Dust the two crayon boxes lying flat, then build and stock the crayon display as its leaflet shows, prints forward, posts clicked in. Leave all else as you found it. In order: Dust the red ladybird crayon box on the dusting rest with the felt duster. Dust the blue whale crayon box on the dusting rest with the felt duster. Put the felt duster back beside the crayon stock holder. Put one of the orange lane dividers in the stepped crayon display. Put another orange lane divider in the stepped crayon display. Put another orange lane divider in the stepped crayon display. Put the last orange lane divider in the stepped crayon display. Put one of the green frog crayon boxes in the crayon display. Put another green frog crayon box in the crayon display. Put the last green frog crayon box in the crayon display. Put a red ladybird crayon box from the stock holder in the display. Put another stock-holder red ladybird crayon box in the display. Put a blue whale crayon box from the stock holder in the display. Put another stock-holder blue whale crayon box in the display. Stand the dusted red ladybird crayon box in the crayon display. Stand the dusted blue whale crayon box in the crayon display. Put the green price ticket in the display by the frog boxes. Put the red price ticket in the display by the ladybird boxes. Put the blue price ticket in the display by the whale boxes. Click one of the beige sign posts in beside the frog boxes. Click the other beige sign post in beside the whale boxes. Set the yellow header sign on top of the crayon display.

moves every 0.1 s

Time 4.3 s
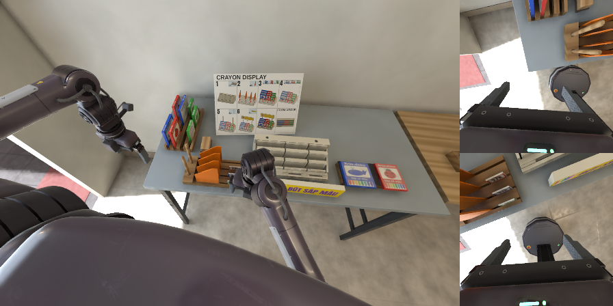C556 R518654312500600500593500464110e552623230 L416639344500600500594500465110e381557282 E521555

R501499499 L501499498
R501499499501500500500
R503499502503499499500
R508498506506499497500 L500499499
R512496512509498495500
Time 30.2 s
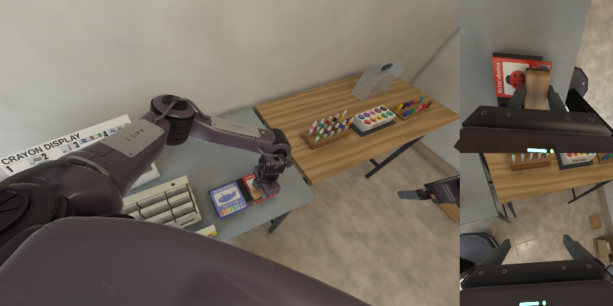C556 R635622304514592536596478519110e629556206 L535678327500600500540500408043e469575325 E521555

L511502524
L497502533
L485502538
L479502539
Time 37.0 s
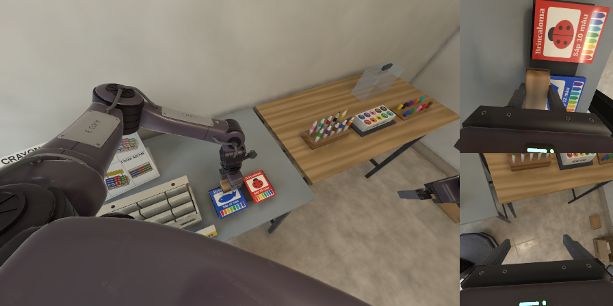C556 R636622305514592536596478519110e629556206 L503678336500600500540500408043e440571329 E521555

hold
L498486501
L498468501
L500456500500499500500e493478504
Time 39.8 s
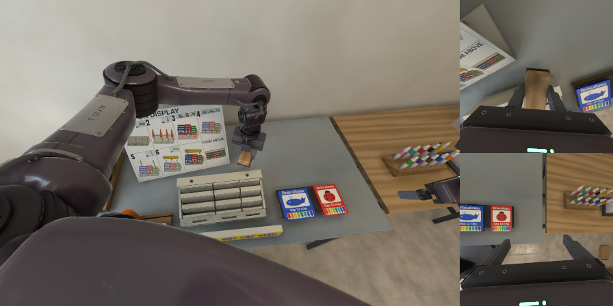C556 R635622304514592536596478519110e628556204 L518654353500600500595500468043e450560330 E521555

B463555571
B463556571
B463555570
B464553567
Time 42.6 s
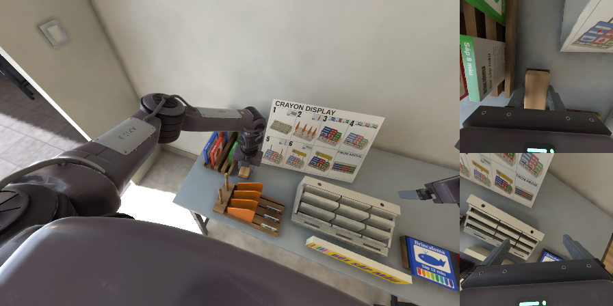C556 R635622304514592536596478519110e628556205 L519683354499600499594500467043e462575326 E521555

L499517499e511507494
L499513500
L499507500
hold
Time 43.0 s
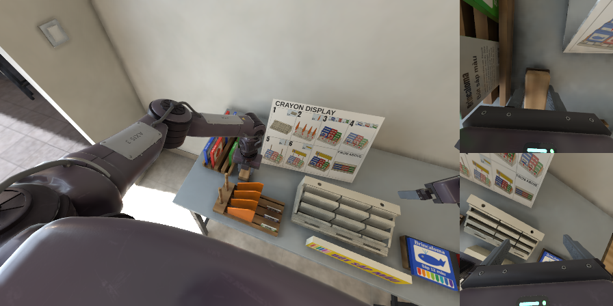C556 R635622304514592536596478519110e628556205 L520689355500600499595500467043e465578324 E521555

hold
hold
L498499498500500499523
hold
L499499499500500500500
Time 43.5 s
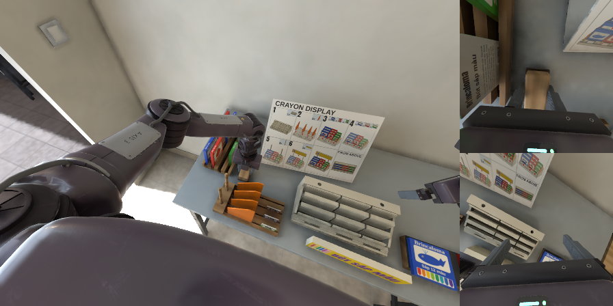C556 R635622304514592536596478519110e628556205 L519689354500600499594500467043e464578325 E521555

hold
hold
L498499499
hold
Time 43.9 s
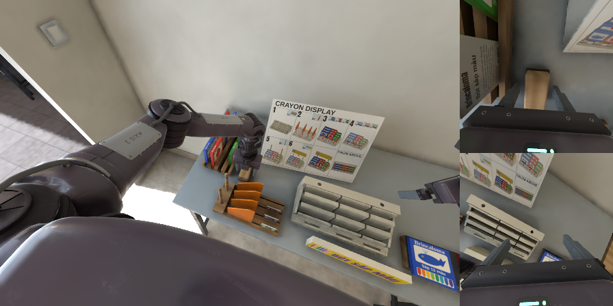C556 R635622304514592536596478519110e628556205 L519688355500600499594500467066e465578325 E521555

hold
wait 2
E491501
E468503
E441506
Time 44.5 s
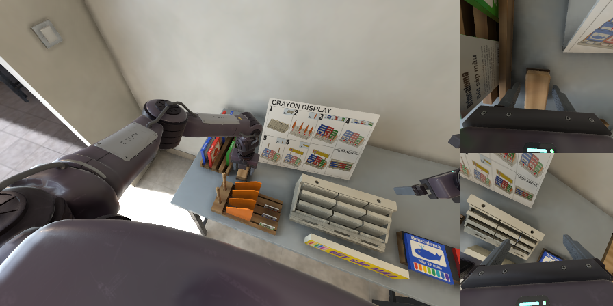C556 R632622310512592536595478523110e630556211 L514688355500600499596500471066e461578323 E518556

E424507
E429507
E454504
hold
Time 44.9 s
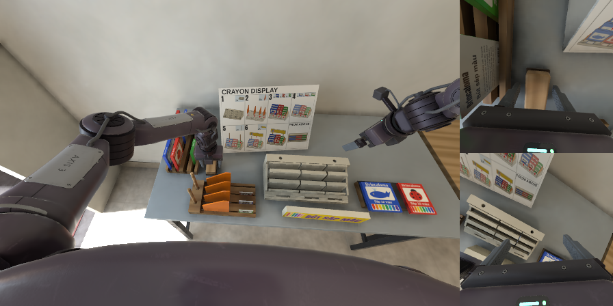C558 R604621345501592538584478550110e630555250 L478688354500600499600500500066e436578308 E502557

hold
hold
hold
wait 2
R476504490498495499460 L499482499
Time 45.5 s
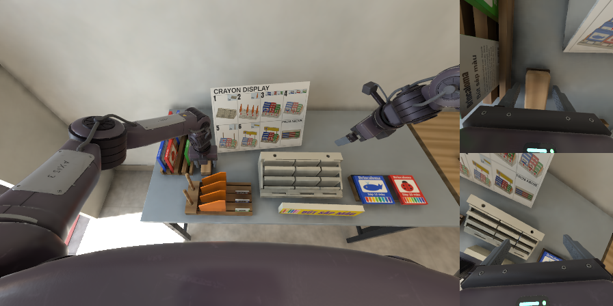C558 R601621348500592538583478552110e630555253 L475688354500600499600500503066e434578306 E500557

R453510481496489498460 L499465499
R441513477495486497460 L498456499
R439514476495486497500 L497454498e487475505
R439514475494486497460e487508533 L495452499500501500500
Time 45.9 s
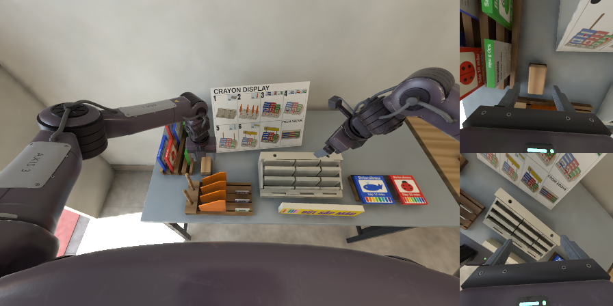C558 R578627339497595532570479568092e627560261 L475670354500600500600500503066e426568308 E500557

R440514475494486497460e484501538 L489453498501503501500
R441513476495486497460e480495542 L472458497504507501500
R440514475494486498460e473491546 L455462496506511502500
R439513475494486497460e468487549 L445467495508513503500
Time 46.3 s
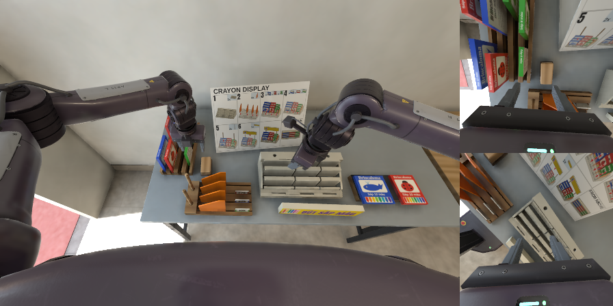C558 R552634328495597522553483583048e618558279 L463651353498600506600502493066e410557304 E500557

R439513475494486497470e458483551 L441471495509514503500
R440514475494486497500e451478550 L440473494508514502500
R441514475494486498500e444479545 L441472495508514503500
R442514475494486498500e436482539 L442472495509514503500
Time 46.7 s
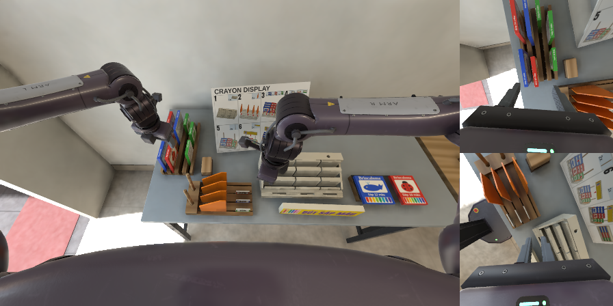C558 R526640318496599513533489594018e598550300 L438639351497598520596509472066e390549288 E500557

R443514475495486498500e434492531 L443472495509514503500
R443513475495486498500e436504523 L443472495508514503500
R444513475494486498500e436511515 L446473495508514503500
R450511478495487498500 L455477496507512503500
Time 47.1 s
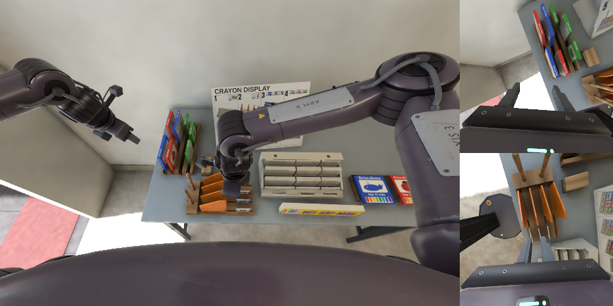C558 R500646308499600504512497599018e569549311 L412626350499594533587517454066e376546264 E500557

R460509482496490498500 L466482496506509502500
R478505490498494500500 L482489498503505502500
L496496499
hold
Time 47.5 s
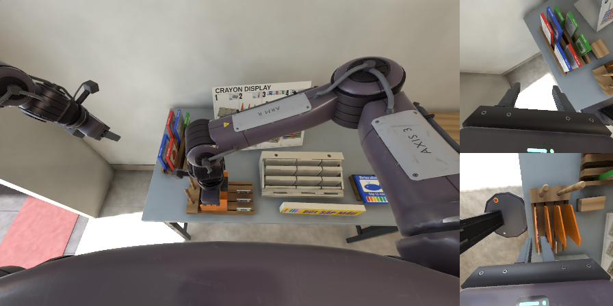C558 R490649303500600500501500600018e558552312 L403621350500592538582522447066e374547256 E500557

R503500500
hold
hold
hold
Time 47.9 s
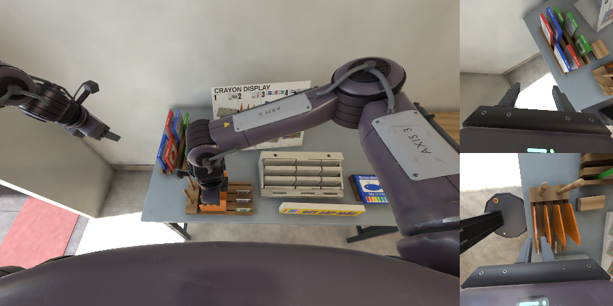C558 R489649303500600500501500600018e557552312 L402621349500592538582522447066e373547255 E500557

hold
R502499499 L503498499
L504498499
hold
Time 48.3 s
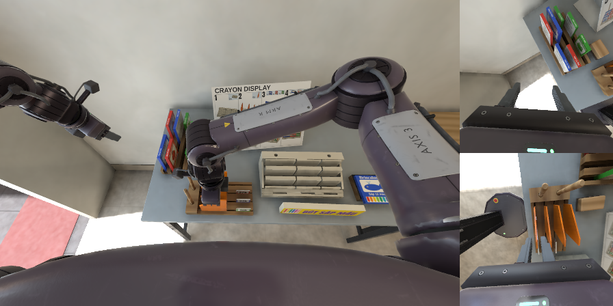C558 R489649303500600500502500600018e557552312 L403621349500592538582522447066e373547256 E500557

R501499499
hold
hold
R501510498
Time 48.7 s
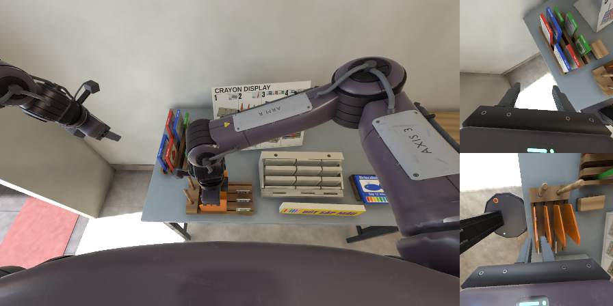C558 R489649303500600500502500600018e557552312 L403621349500592538582522447066e373547256 E500557

R502520498
R502522498
R501520499
R501519498
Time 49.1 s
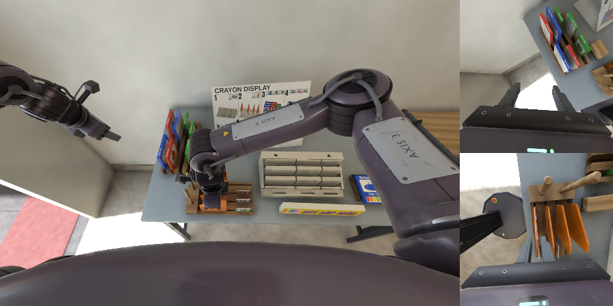C558 R489658303500600500502500600018e556557312 L403621349500592538582522447066e373547256 E500557

R501518498
R501518499
R501517499
R501510499
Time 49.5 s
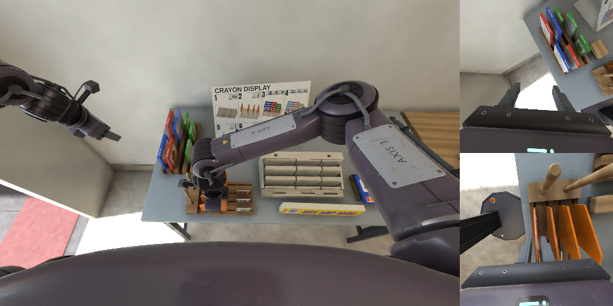C558 R489666303500600500502500600018e554562311 L403621349500592538582522447066e373547256 E500557

hold
hold
R501499499500500500482
hold
hold
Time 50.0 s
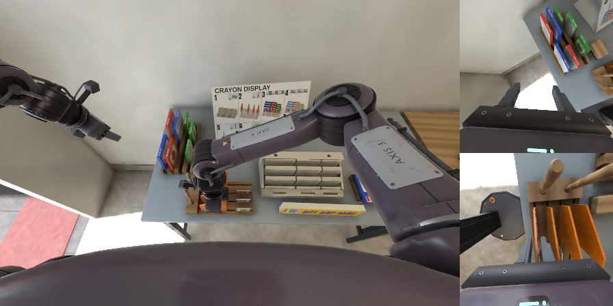C558 R489667303500600500501500600018e554563311 L403621349500592538582522447066e373547256 E500557

hold
hold
hold
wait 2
R501487499e500490501
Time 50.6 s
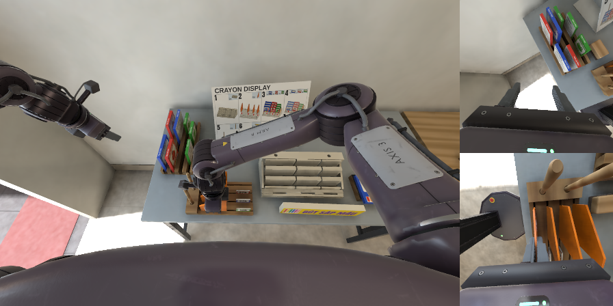C558 R490667303500600500502500600003e554563311 L403621349500592538582522447066e373547256 E500557

R501473499
R502467499
R505468500499499500500
R519473504500494500500
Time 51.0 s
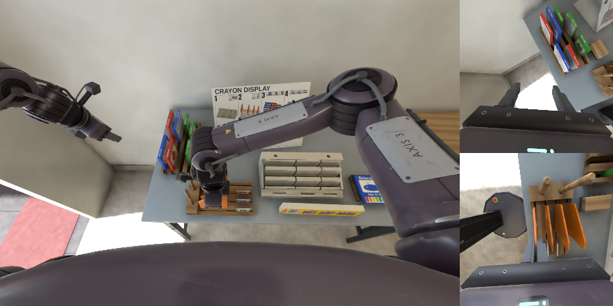C558 R491654304500600499499501600003e557556312 L403622349500592538582522447066e373547256 E500557

R535481509500488500500
R548487513500483500500e544480497
R558491515500480500500e549478492
R561493515500479500500 Le500501501
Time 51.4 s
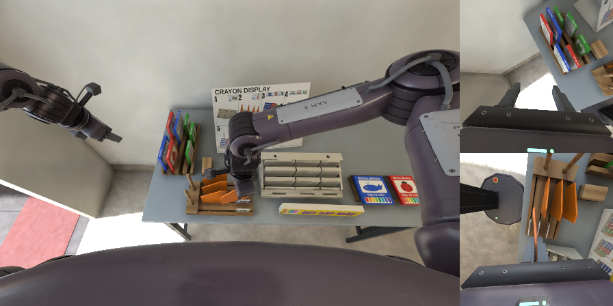C558 R513649310500600500473500596003e576548310 L403623349500592538582522447066e373548256 E500557

R561494515500479500500
R560494515500479499500e548485478
R560493517500478499500e544483475
R560494516500478500500e540487472
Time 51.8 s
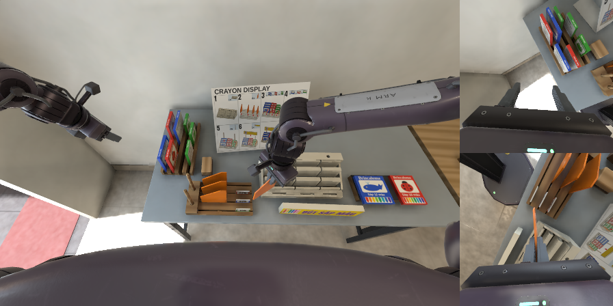C558 R540646317500600499443501582003e598540300 L403622349500592538582522447066e373547256 E500557

R560494516500479500500e541496468
R561493516500479500500e537502467
R561494516500478499500e532506468
R561494516501478499500e528506468
